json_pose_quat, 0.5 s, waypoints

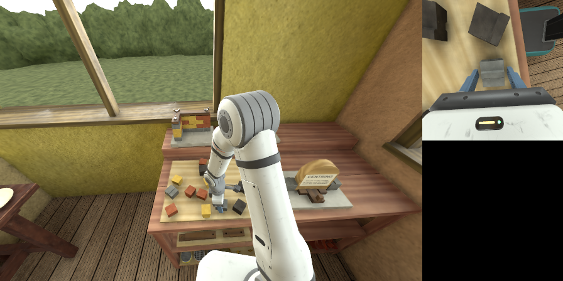R 386 160 35, 0 -17 -99, -100 0 0, 65. Base. Head 8 39. Camera 8 162 753, 77 10 -63, 13 -99 0
{"arm": {"position": [0.386, 0.160, 0.035], "rotation": [0.061, 0.705, -0.704, 0.061], "gripper": 0.065}, "base": [0.000, 0.000, 0.000], "head": [0.134, 0.687]}

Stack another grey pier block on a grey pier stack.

{"arm": {"position": [0.386, 0.160, 0.036], "rotation": [0.060, 0.705, -0.704, 0.061], "gripper": 0.043}}
